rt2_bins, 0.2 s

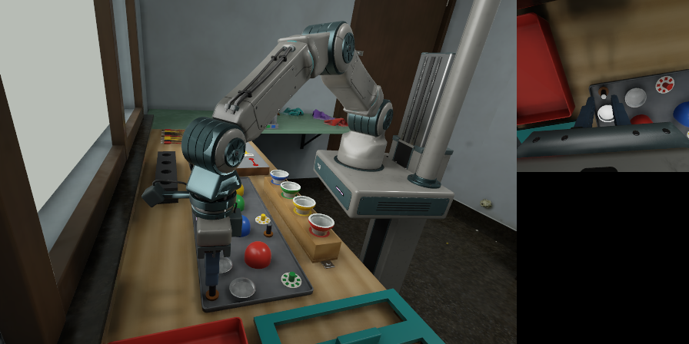R 537 460 68, 0 -1 -100, 9 -100 1, 28. Camera 525 828 408, -13 -91 -39, -99 11 8

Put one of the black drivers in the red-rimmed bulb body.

0 127 127 121 128 128 128 190
